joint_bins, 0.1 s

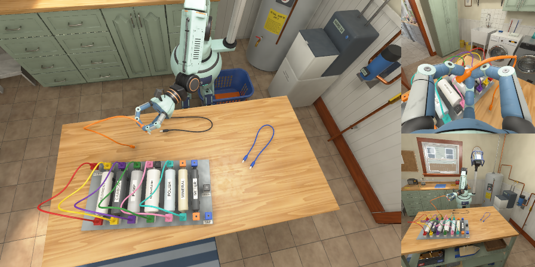R joints 18 19 120 42 -54 97, 543 -320 333, 62 -77 -12, -72 -50 -48, 9, tips 0 -15 132, 8 9 131, -6 8 131. Torso joints 304. Base. Camera 884 -197 937, -42 12 -90, 19 98 4

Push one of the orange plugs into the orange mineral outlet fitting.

118 140 122 143 118 127 0 128 128 128 128 128 128 128 128 128 128 128 128 128
